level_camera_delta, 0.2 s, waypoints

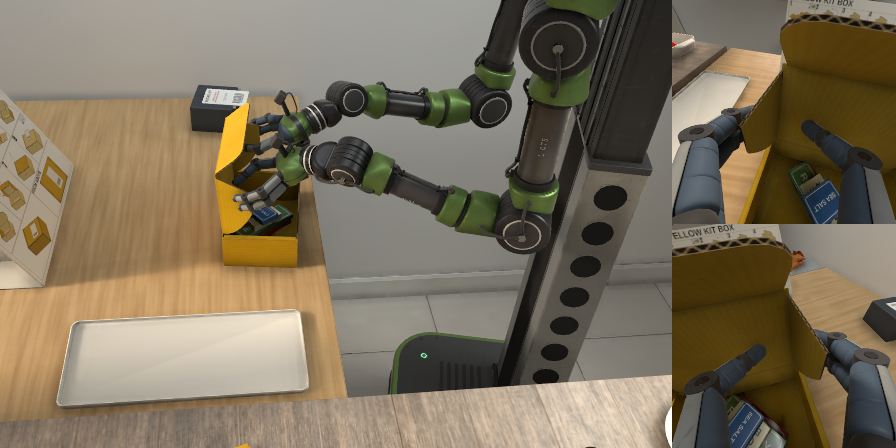R -148 911 1368, -89 42 16, 18 0 98, 48, tips 0 -28 144, 12 35 146, -12 38 147. L -144 911 1189, -88 43 -20, -22 0 98, 48, tips 0 28 144, 12 -35 147, -12 -39 147. Base. Camera 1096, 3 64 77, 100 -5 0

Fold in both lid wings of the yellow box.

R503500495500494500483t500508499i500491499m500489499 L502500505501506501482t500492498i500510498m500511498 B500500500
